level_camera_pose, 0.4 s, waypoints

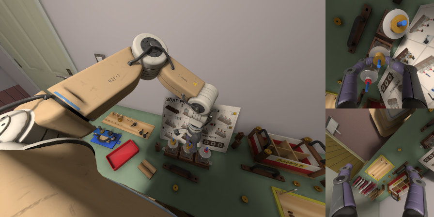R 407 268 -71, 0 100 0, -38 0 92, 126, tips 0 -74 146, 0 74 147. L 132 507 281, -1 100 0, -16 0 99, 22, tips 0 18 145, 0 -21 146. Base. Head 38 42. Camera 623, 0 67 74, 100 0 0
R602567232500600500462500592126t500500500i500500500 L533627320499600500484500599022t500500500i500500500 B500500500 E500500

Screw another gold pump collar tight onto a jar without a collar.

L533627320500600500498500600007t500470484i500543474
